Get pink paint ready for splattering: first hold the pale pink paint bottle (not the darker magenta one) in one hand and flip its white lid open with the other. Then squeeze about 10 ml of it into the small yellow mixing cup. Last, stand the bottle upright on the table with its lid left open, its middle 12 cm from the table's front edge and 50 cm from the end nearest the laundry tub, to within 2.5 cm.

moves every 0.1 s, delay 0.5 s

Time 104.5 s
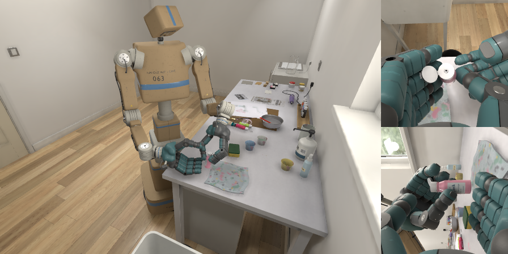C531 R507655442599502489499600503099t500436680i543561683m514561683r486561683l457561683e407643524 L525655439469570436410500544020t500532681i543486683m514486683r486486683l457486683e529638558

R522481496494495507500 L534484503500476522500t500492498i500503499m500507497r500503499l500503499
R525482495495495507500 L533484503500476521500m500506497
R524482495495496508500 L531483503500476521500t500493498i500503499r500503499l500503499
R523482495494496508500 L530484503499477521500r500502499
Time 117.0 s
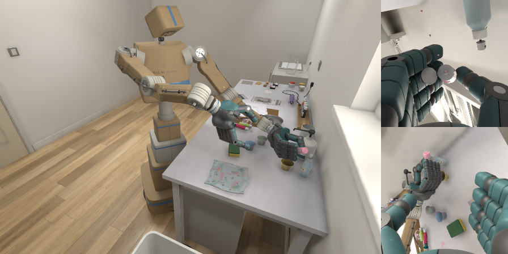C531 R559611430577563508448569450099t500436680i543561683m514561683r486561683l457561683e451578487 L629646444526500403593473525019t500532681i543487684m514487684r486487684l457487684e565627575

hold
hold
hold
Lt500479494i500509497m500511496r500511496l500509497
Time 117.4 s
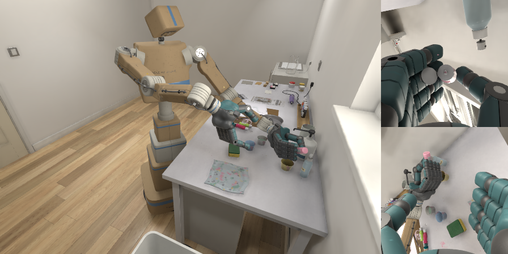C531 R558611430577563508448569450099t500436680i543561683m514561683r486561683l457561683e451578487 L629646444526500403593473525019t500532681i543487684m514487684r486487684l457487684e565627575

Lt500484495i500506497m500509496r500509496l500506497
Lt500487497i500505498m500507497r500507497l500505498
Lt500490498i500504498l500504498
Lt500491499i500504499m500506498r500506498l500504499
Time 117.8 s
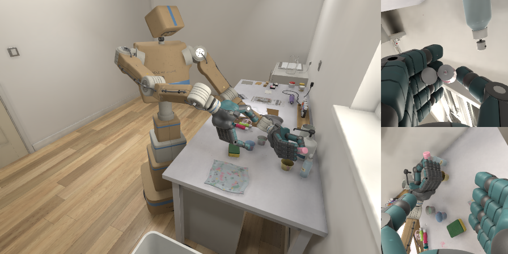C531 R558611430577563508448569450099t500436680i543561683m514561683r486561683l457561683e451578487 L629646444526500403593473525019t500532681i543487684m514487684r486487684l457487684e565627575

Li500503499m500505498r500505498l500503499
Lt500492498
Lm500504498r500504498
Lt500492498i500502499l500502499
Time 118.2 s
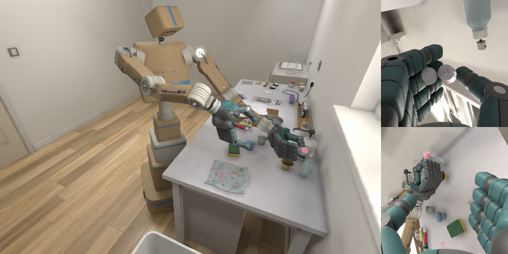C531 R558611430577563508448569450099t500436680i543561683m514561683r486561683l457561683e451578487 L629646444526500403593473525020t500533681i543487684m514487684r486487684l457487684e565627575

Lt500493498
hold
Lt500492498i500503499m500505498r500505498l500503499
L501498501t500485496i500506498m500508497r500508497l500506498
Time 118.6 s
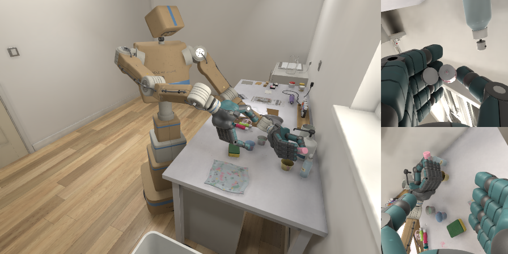C531 R559611430577563508448569450099t500436680i543561683m514561683r486561683l457561683e451578487 L629646444526500403593473525021t500534681i543487684m514487684r486487684l457487684e565627575

L503498501t500478493i500509497m500511496r500511496l500509497
Lt500475491i500510496m500512495r500512495l500510496
Lt500475492
L498497502t500476492
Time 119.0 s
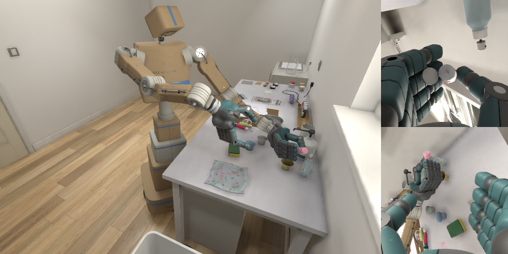C531 R559611430577563508448569450099t500436680i543561683m514561683r486561683l457561683e451578487 L629646444526500403593473525021t500534681i543487684m514487684r486487684l457487684e565627575

hold
hold
hold
hold
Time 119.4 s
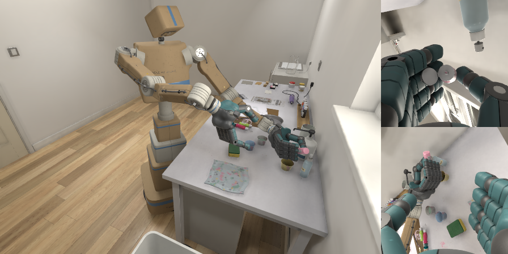C531 R559611430577563508448569450099t500436680i543561683m514561683r486561683l457561683e451578487 L630647443526500403593472525019t500533681i543487684m514487684r486487684l457487683e565626574

hold
hold
R496498505
hold
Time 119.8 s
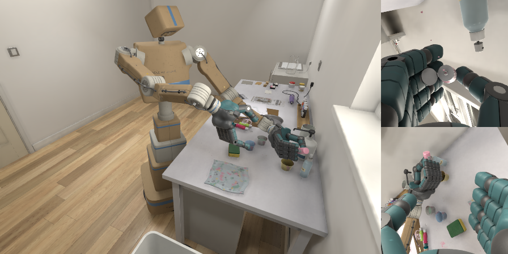C531 R558611430577563508448569450099t500436680i543561683m514561683r486561683l457561683e451578487 L630647444526500403593473525019t500532681i543487683m514487684r486487684l457487683e565626574

hold
hold
hold
Lt500479494i500508497m500510496r500510496l500508497
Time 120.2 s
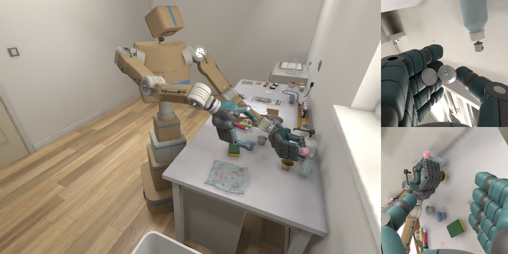C531 R559611430577563508448569450099t500436680i543561683m514561683r486561683l457561683e451578487 L630647444526500403593473525019t500532681i543487683m514487684r486487684l457487683e565626574

Lt500484496i500506498m500508497r500508497l500506498
Lt500487497i500505498m500507497r500507497l500505498
Lt500489498i500504499l500504499
Lt500491498m500506498r500506498
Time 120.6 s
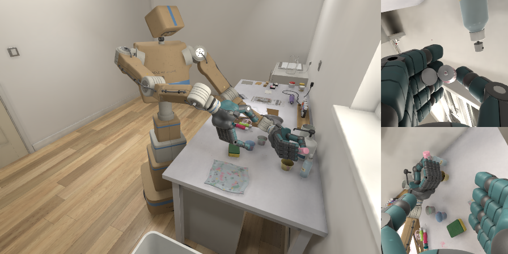C531 R558611430577563508448569450099t500436680i543561683m514561683r486561683l457561683e451579487 L630647444526500403593473525019t500532681i543487683m514487684r486487684l457487683e565626574

Lt500491498i500503499m500505498r500505498l500503499
Lt500492498
Lm500504498r500504498
Li500502499l500502499
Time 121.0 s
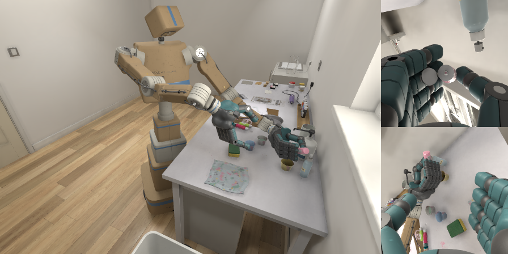C531 R558611430577563508448569450099t500436680i543561683m514561683r486561683l457561683e451579487 L630647444526500403593473525020t500533681i543487684m514487684r486487684l457487684e565626574

Lt500493498
Lt500491498i500503499m500505498r500505498l500503499
L498497501t500485496i500506498m500508497r500508497l500506498
L498497500t500478493i500509497m500511496r500511496l500509497
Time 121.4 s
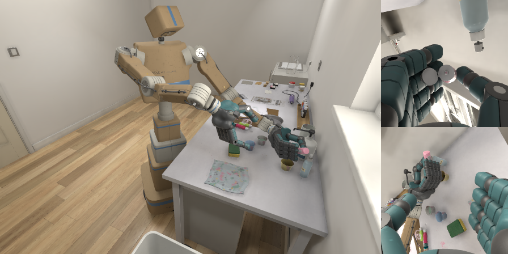C531 R558611430577563508448569450099t500436680i543561683m514561683r486561683l457561683e451579487 L630647444526500403593473525021t500533681i543487684m514487684r486487684l457487684e565626574

Lt500475492i500510496m500512495r500512495l500510496
hold
hold
hold
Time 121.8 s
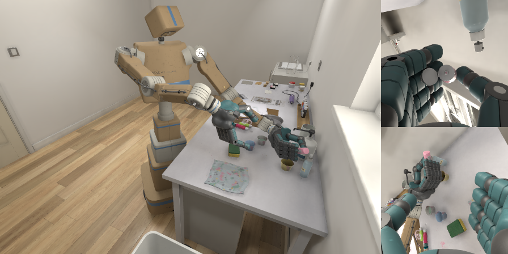C531 R558611430577563508448569450099t500436680i543561683m514561683r486561683l457561683e451579487 L630647444526500403593473525021t500533681i543487684m514487684r486487684l457487684e565626574

hold
hold
hold
hold
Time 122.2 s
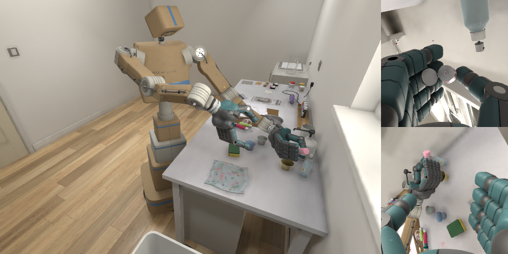C531 R558611430577563508448569450099t500436680i543561683m514561683r486561683l457561683e451579487 L630647443526500403593473525019t500532681i543487684m514487684r486487684l457487684e565626574

hold
hold
hold
hold
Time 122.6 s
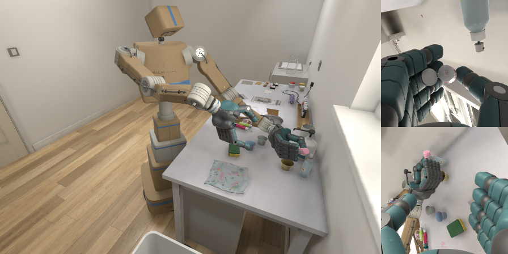C531 R558611430577563508448569450099t500436680i543561683m514561683r486561683l457561683e451579487 L630647443526500403593473525019t500532681i543487684m514487684r486487684l457487684e565626574

hold
hold
Lt500479494i500508497m500510496r500510496l500508497
Lt500484496i500506498m500508497r500508497l500506498
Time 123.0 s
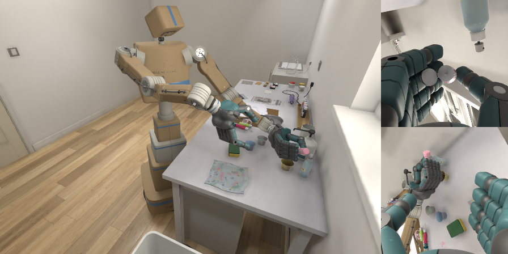C531 R558611430577563508448569450099t500436680i543561683m514561683r486561683l457561683e451579487 L630647443526500403593473525019t500532681i543487684m514487684r486487684l457487684e565626574

Lt500487497i500505498m500507497r500507497l500505498
Lt500489497i500504498m500506497r500506497l500504498
Lt500491498i500503499l500503499
Lm500505498r500505498
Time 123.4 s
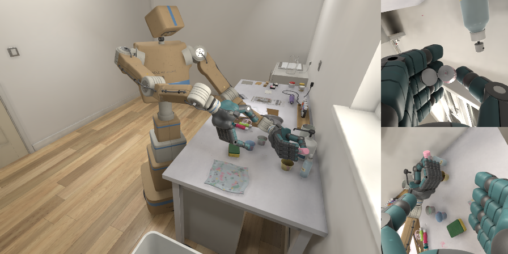C531 R558611430577563508448569450099t500436680i543561683m514561683r486561683l457561683e451579487 L630647443526500403593473525019t500532681i543487684m514487684r486487684l457487684e565626574

Lt500492498i500503499l500503499
Lm500504498r500504498
Lt500493498i500502499l500502499
Lt500493499m500504499r500504499
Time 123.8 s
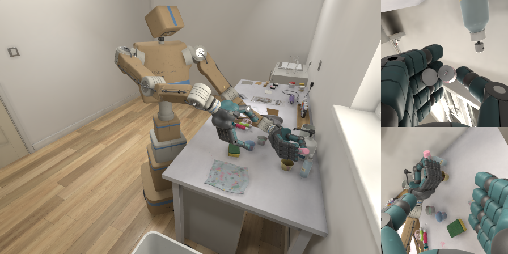C531 R558611430577563508448569450099t500436680i543561683m514561683r486561683l457561683e451579487 L630647443526500403593473525020t500533681i543487684m514487684r486487684l457487684e565626574

Lt500492498i500503499m500505498r500505498l500503499
Lt500485496i500506498m500508497r500508497l500506498
Lt500478493i500509497m500511496r500511496l500509497
L499498501t500475492i500510496m500512495r500512495l500510496
